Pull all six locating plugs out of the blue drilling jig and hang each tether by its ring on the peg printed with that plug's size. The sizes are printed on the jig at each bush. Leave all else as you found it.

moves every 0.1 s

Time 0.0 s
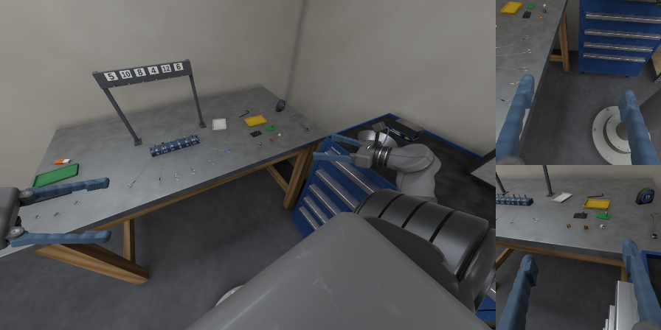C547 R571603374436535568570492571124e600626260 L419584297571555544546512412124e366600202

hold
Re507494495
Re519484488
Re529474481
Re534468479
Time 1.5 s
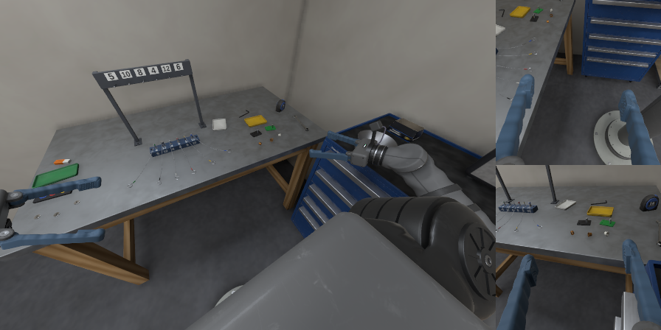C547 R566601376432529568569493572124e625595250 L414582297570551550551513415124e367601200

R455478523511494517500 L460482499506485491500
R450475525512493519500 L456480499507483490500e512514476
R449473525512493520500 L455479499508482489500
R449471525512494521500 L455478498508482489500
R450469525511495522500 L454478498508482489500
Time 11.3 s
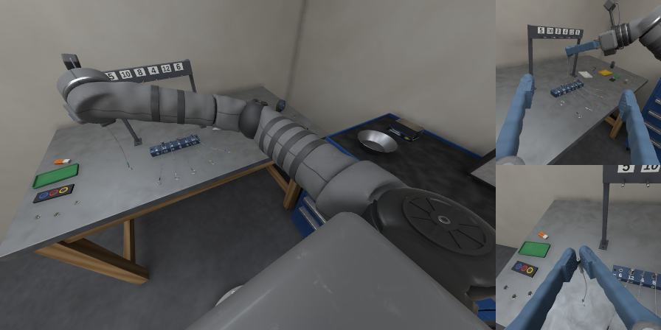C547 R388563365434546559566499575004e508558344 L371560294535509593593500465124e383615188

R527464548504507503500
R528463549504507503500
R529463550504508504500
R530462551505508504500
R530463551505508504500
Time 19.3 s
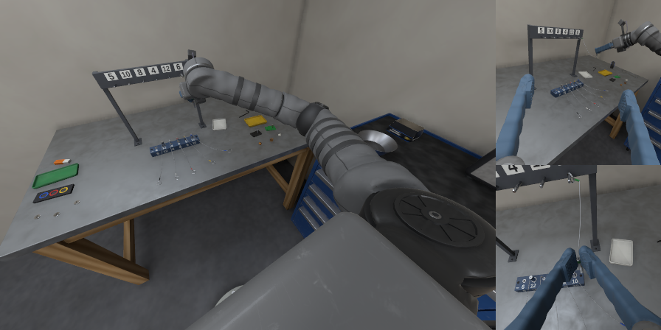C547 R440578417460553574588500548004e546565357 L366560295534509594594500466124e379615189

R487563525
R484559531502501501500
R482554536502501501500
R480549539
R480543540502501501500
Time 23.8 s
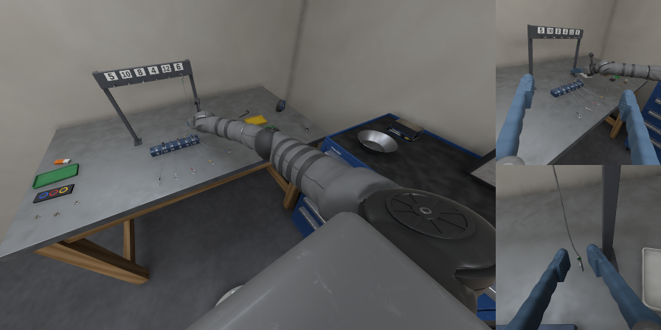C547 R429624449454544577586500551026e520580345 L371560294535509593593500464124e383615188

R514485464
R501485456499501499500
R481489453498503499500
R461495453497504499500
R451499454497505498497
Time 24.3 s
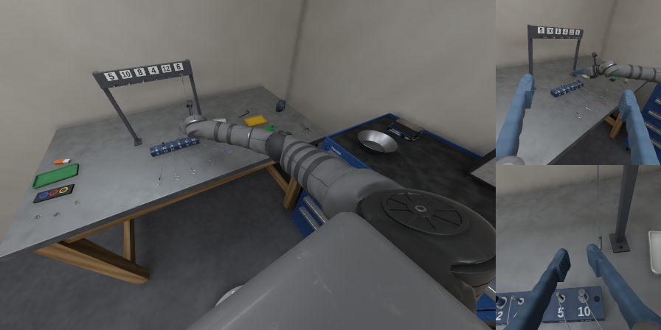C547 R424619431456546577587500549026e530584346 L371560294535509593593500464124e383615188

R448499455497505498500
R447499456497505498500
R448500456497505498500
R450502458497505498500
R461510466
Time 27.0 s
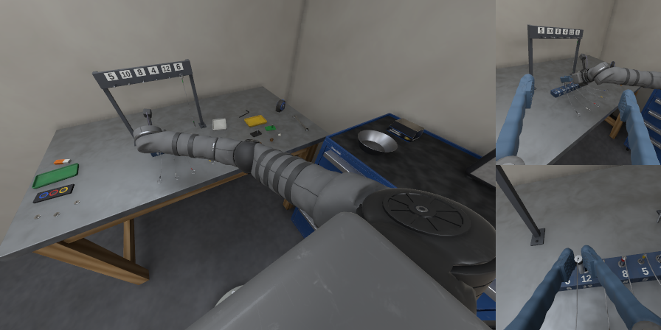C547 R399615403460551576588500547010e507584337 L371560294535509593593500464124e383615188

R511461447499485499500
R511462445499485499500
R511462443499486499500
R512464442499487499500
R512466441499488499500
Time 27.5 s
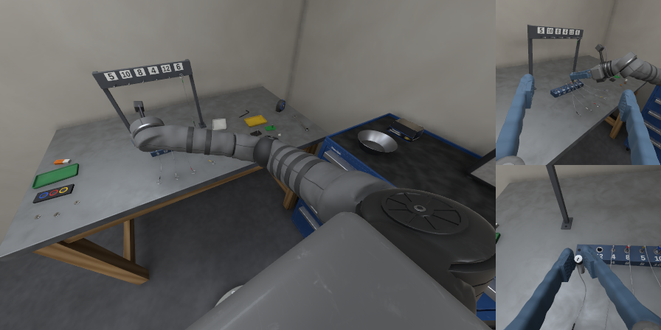C547 R397599381445552565576500565010e514585345 L366560294534509594594500466124e379615189

R513468440498490498500
R512469443498491498500
R510468450498493498500
R508466462499495499500
R505464477
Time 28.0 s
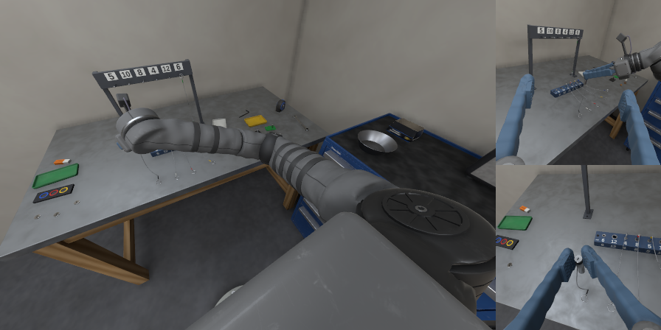C547 R402585359438554557567500574010e515583347 L366560295534509594594500466124e379615189

R503463491500499500500
R502464503501500501500
R502468511501501501500
R503472519502502502500
R504474526503503502500
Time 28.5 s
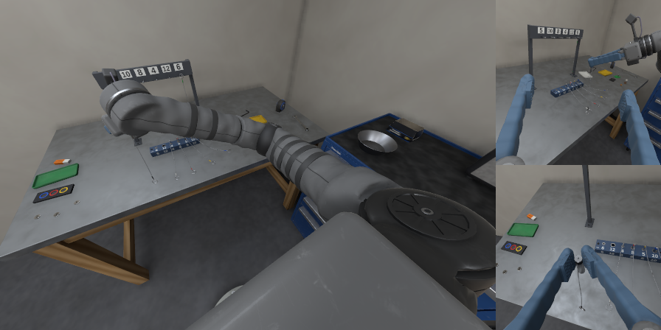C547 R403571360437553557567500574010e513576348 L366560294534509594594500466124e379615189

R504472532504504503500
R505469537505504504500
R506464543505505505500
R507461547506505505500
R507459549506505505500
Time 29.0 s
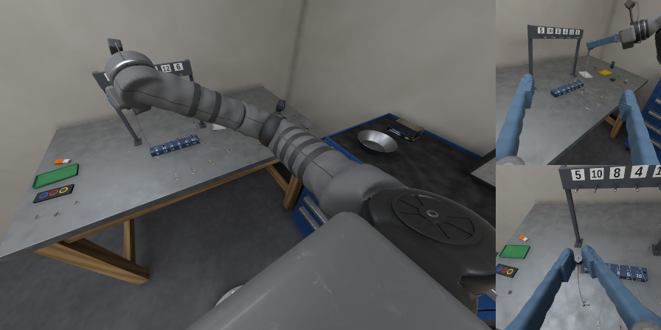C547 R405558376439546564572499570010e516569351 L366560295534509594594500466124e379615189

R508458550506505505500
R508458550506505505500
R508458550506506505500
R508457549506506505500
R508457550506506505500
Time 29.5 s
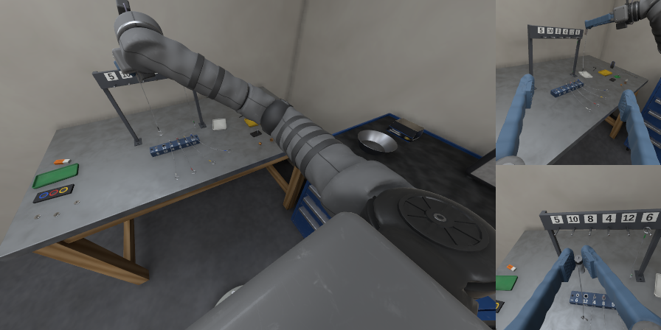C547 R408541397441537572577498563010e518560353 L366560294534509594594500466124e379615189

R508458550506505505500
R507458550507505505500
R507458549507505505500
R507460547506505505500
R507462544506505505500
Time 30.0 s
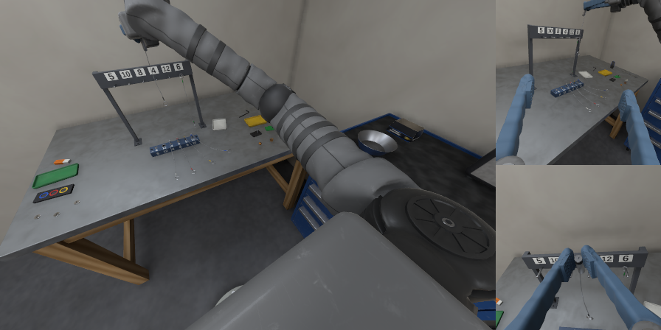C547 R411525416445528579581498558010e517550353 L366560295534509594594500466124e379615189

R507466540505505505500
R506471535505504504500
R505475529504503503500
R503480523503503502500
R502484518503502502500
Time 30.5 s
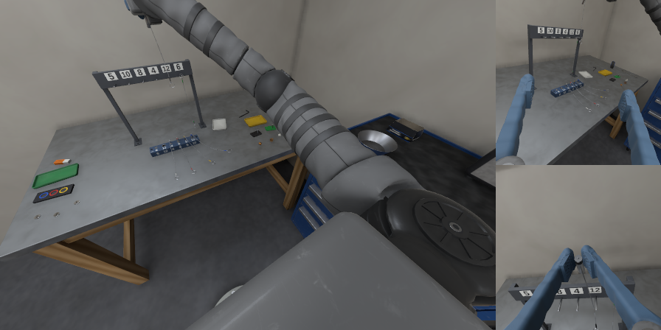C547 R414511432448519583585500553010e514542352 L366560294534509594594500466124e379615189

R501489513
R502493508
R501497504
hold
hold
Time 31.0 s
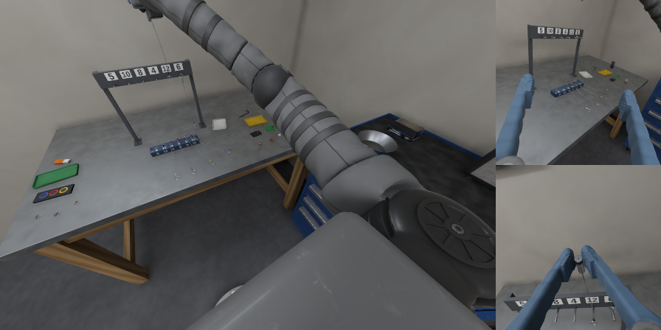C547 R421508434450517585586500551010e519540348 L371560294535509593593500465124e383615188

hold
hold
hold
hold
hold
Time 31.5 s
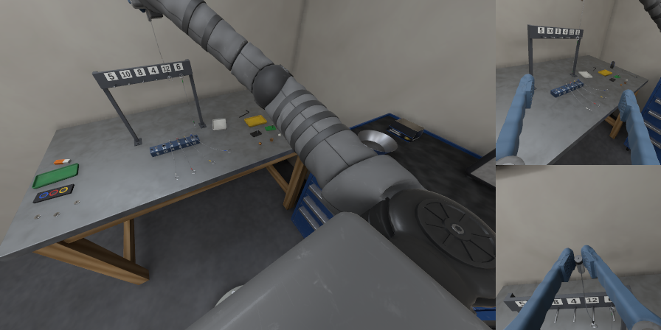C547 R414508436449517584586500552010e513540351 L366560294534509594594500466124e379615189

hold
hold
hold
hold
hold
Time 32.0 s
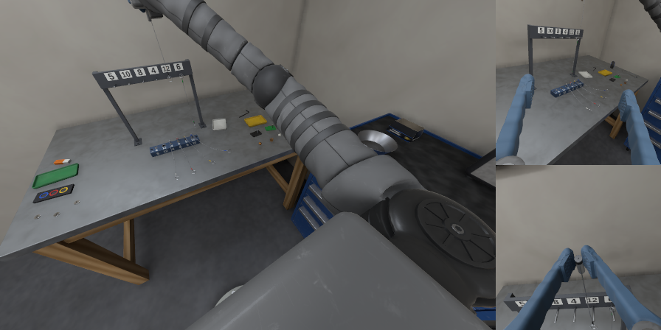C547 R414508436449517584586500552010e513540351 L366560294534509594594500466124e379615189

hold
hold
hold
R498500503
R497501508
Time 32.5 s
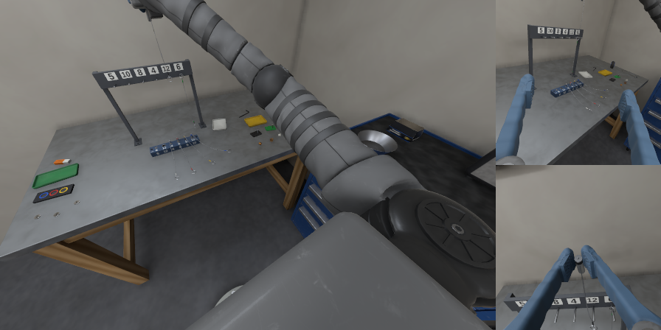C547 R414508436449517584586500552010e513540351 L366560294534509594594500466124e379615189

R493502517
R491502524
R489502529
R488502529
R489501524
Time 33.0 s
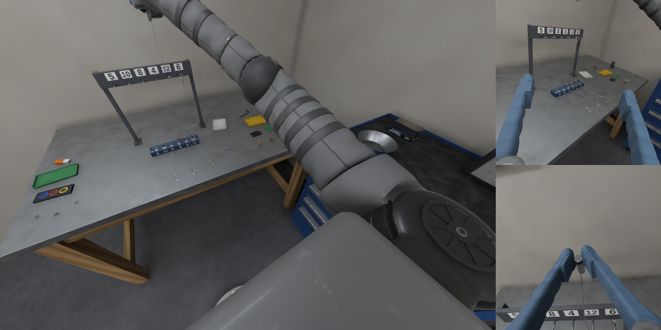C547 R410509445449518584585500552010e504534346 L366560295534509594594500466124e379615189

R491501516
R494501508
hold
hold
hold
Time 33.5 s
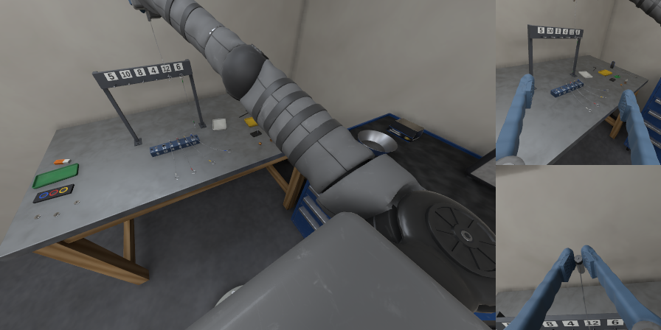C547 R415509448450517585586500551010e502528338 L371560294535509593594500465124e383615188

hold
hold
hold
hold
hold
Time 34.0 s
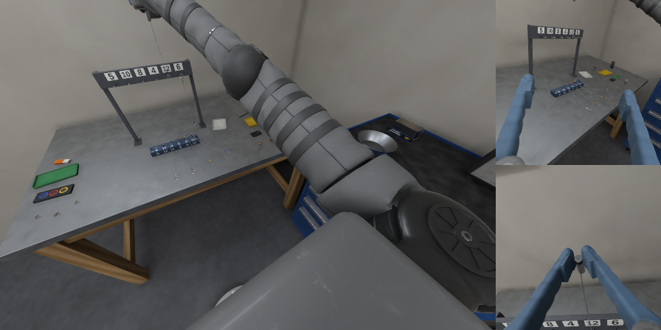C547 R408509449449517584586500552010e497528340 L366560294534509594594500466124e379615189

hold
hold
hold
hold
hold
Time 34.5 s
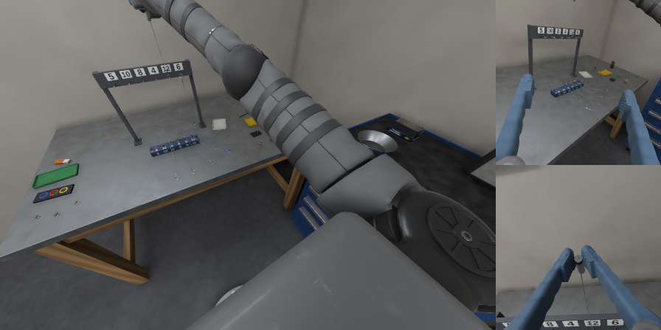C547 R408509449449517584586500552010e497528340 L366560294534509594594500466124e379615189

hold
hold
hold
hold
hold
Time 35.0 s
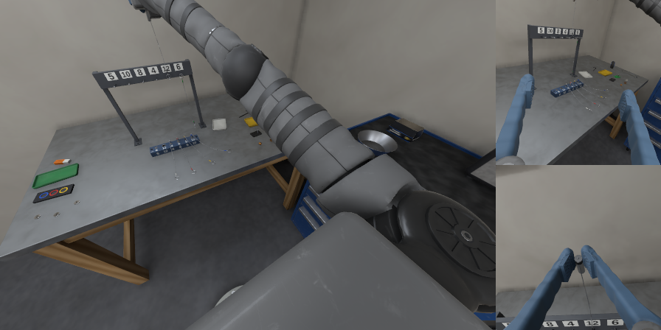C547 R408509449449517584586500552010e497528340 L366560294534509594594500466124e379615189

hold
hold
hold
R504503493496500498500
R509506484492500495500
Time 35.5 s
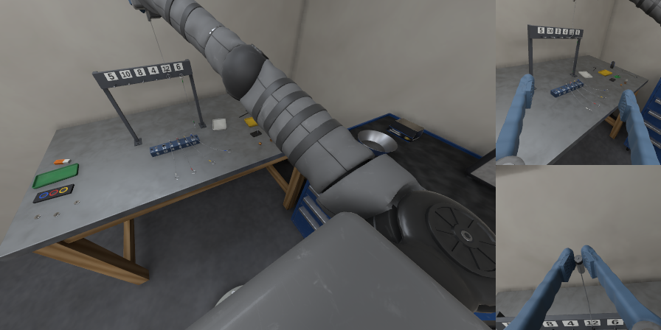C547 R415509448450518585586500551010e503529338 L371560294535509593593500465124e383615188

R517511473486499492500
R522515464483498490500
R526522456482498489500
R529529451483498489500
R528537450487498491500
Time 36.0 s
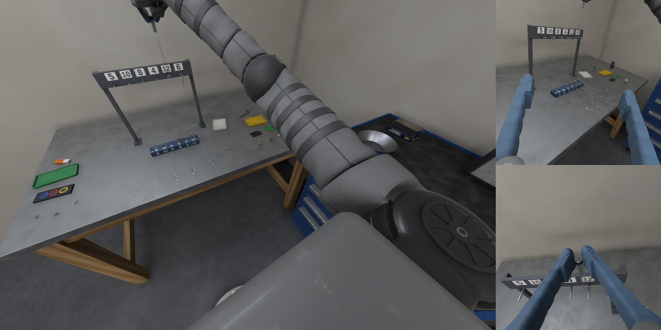C547 R417516434451541577585500553010e509535348 L366560294534509594594500466124e379615189

R527543451490499493500
R523550455493499495500
R520555459
R517559465496499498500
R514563469496499498500
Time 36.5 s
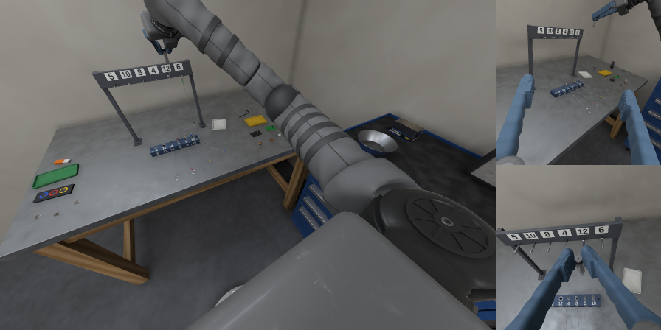C547 R432534416454550573585500553010e528553352 L371560294535509593593500464124e383615188

R511565473
R509567477
R507566481
R506562485498500499500
R504550488
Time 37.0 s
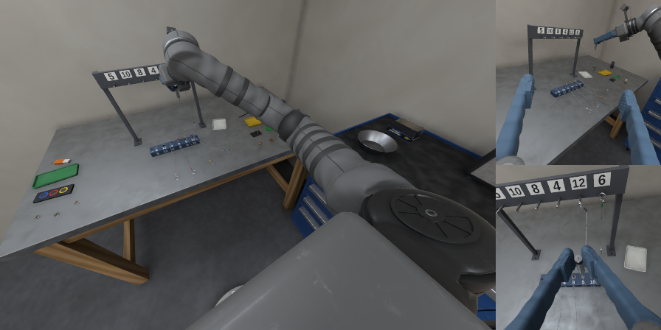C547 R430563407453553571584500555010e533571355 L366560294534509594594500466124e379615189

R503536492499499499500
R502520495
R501509498
hold
R500501500
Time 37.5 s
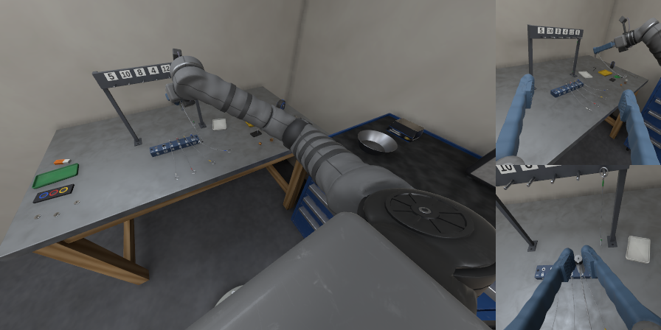C547 R431572404453554570583500555010e536576354 L366560294534509594594500466124e379615189

hold
hold
hold
hold
hold
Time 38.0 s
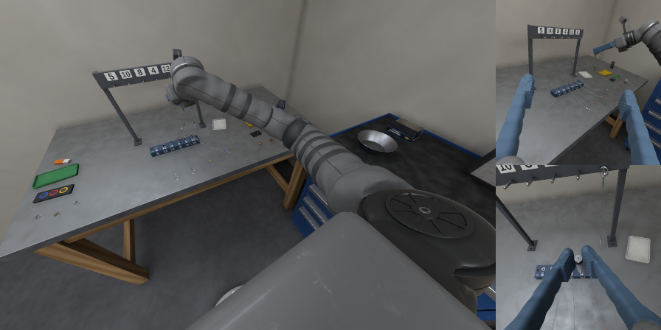C547 R431573404453554570583500555010e536576354 L366560294534509594594500466124e379615189

hold
hold
hold
hold
hold
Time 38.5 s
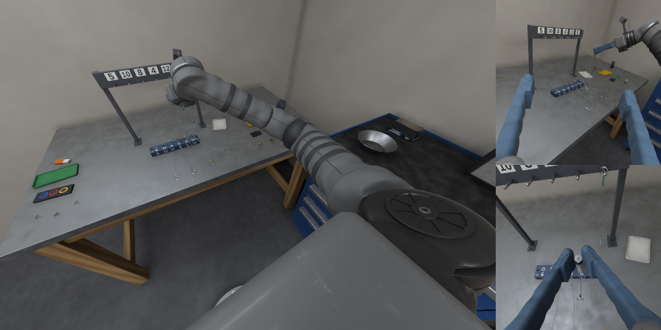C547 R431573404453554570583500555010e536576354 L366560294534509594594500466124e379615189

hold
hold
hold
hold
hold
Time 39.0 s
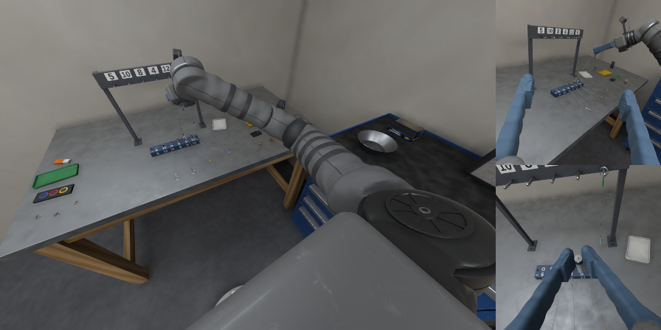C547 R431573404453554570583500555010e536576354 L366560294534509594594500466124e379615189

hold
hold
hold
hold
hold
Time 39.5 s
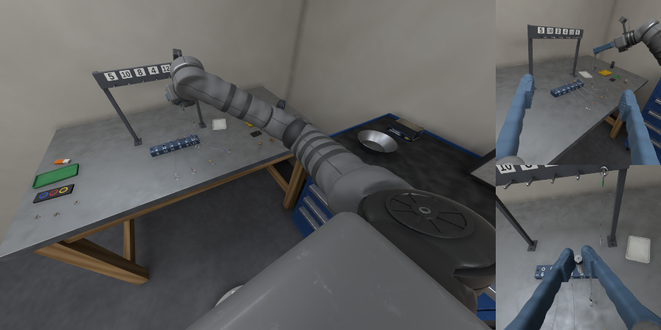C547 R431573404453554570583500555010e536576354 L366560294534509594594500466124e379615189

hold
hold
hold
hold
hold
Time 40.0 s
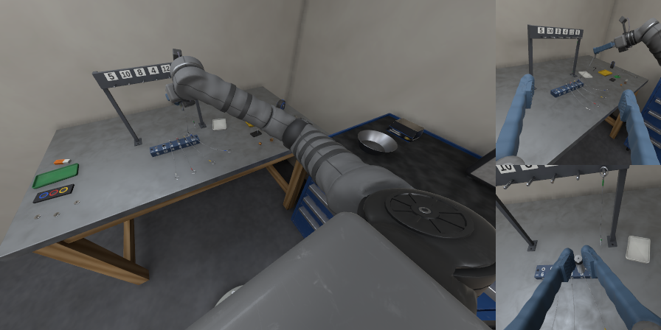C547 R431573404453554570583500555010e536576354 L366560294534509594594500466124e379615189

hold
hold
hold
hold
hold
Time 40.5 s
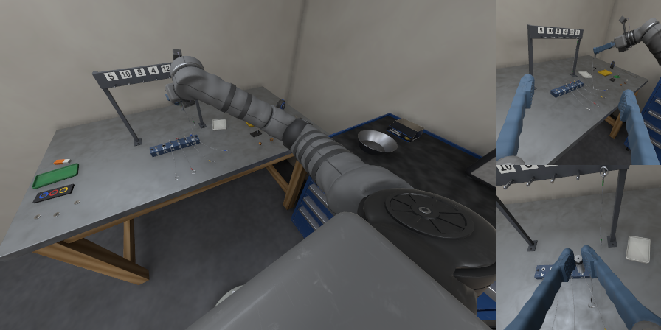C547 R431573404453554570583500555010e536576354 L366560294534509594594500466124e379615189

hold
hold
hold
hold
hold
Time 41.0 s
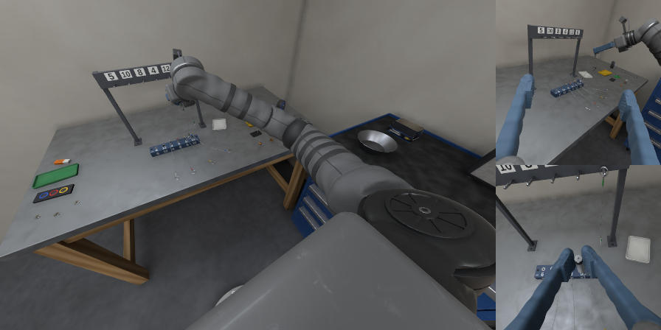C547 R431573404453554570583500555010e536576354 L366560294534509594594500466124e379615189

hold
hold
hold
hold
hold
